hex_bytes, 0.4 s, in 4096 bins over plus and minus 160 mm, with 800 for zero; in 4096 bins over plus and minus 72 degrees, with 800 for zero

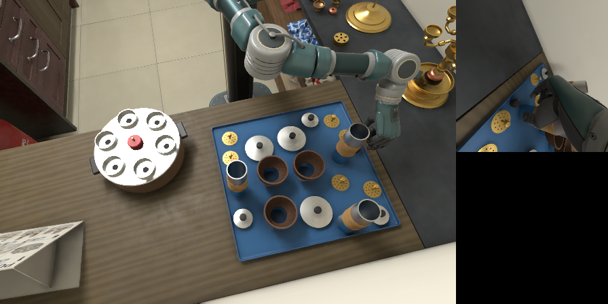R 367 733 376, -36 93 -3, 40 12 -91, 21, tips 15 22 124, 15 72 126, 6 44 74, -10 40 66, -22 39 60. Base. Camera 811, -5 90 43, 100 5 0

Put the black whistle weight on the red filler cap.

83880E8A8800800800C8E800800800800800800800800800800800800800800800800800800
